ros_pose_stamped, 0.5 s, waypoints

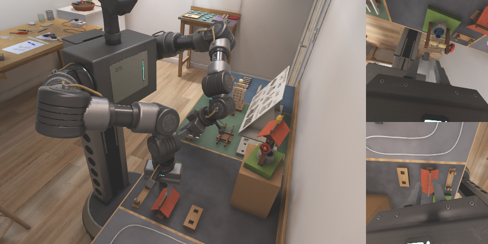R 505 -268 148, 0 0 -100, -90 -43 0, 28. L 426 -49 215, -64 -16 -75, 25 -97 -1, 36. Base. Camera 809 -685 823, -41 69 -60, 83 55 6
right_pose: {position: {x: 0.5052, y: -0.2683, z: 0.1485}, orientation: {x: 0.847, y: -0.532, z: 0.003, w: 0.001}}
right_gripper: {position: 0.0278}
left_pose: {position: {x: 0.4264, y: -0.0486, z: 0.2148}, orientation: {x: 0.928, y: 0.121, z: -0.350, w: 0.042}}
left_gripper: {position: 0.0365}
base: {forward: 0.0000, left: 0.0000, turn_left: 0.000}

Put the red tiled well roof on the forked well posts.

right_pose: {position: {x: 0.4900, y: -0.2270, z: 0.1130}, orientation: {x: 0.767, y: -0.642, z: 0.001, w: 0.000}}
left_pose: {position: {x: 0.4295, y: 0.0981, z: 0.2439}, orientation: {x: 0.898, y: 0.258, z: -0.342, w: 0.097}}
